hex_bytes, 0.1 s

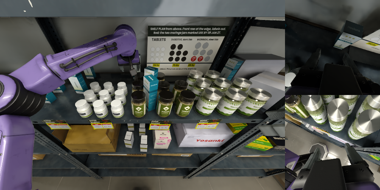R 394 252 170, -31 85 43, 82 0 58, 82. L -68 227 504, -4 78 63, 99 -4 11, 74. Base. Head 0 40. Camera 1551, 0 64 77, 100 0 0

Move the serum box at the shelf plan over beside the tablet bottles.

80080080080080080020081681C8137F87FF80D351800800800800800
